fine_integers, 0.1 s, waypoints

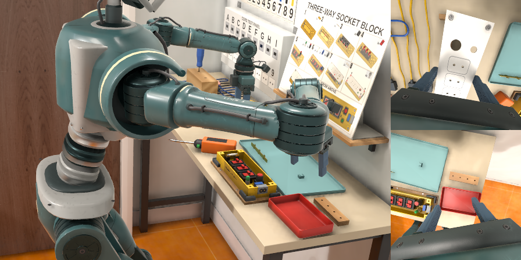R 477 -181 149, 24 11 -96, 42 -91 0, 73. L 559 400 82, 0 -1 -100, -14 -99 1, 83. Base. Camera -215 -1203 732, 33 86 -39, 94 -33 6
47727,-18086,14901,-29913,-6531,-4025,7287,55919,39952,8196,31207,-2167,-7,8318,0,0,0

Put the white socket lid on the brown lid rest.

47695,-18089,14860,-29907,-6494,-4005,7287,58983,41611,7477,31365,-523,96,7086,-22,-26,-9
